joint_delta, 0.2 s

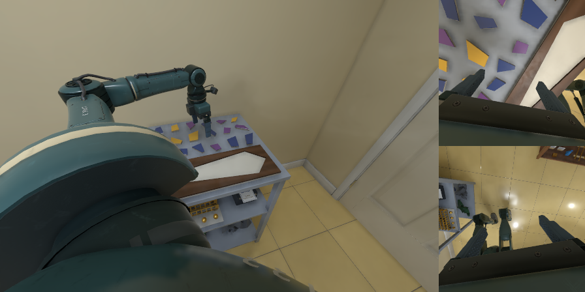R joints -12 125 34 125 -52 85 -133, 320 -266 296, 0 0 -100, 0 -100 0, 110. L joints 65 92 -65 94 91 -87 -5, 369 551 139, 5 1 -100, -12 -99 -1, 110. Torso joints 324. Base. Head 52 40. Camera 82 67 502, 48 60 -64, 78 -62 0

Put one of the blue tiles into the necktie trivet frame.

L498509502497507480499500 B500500500
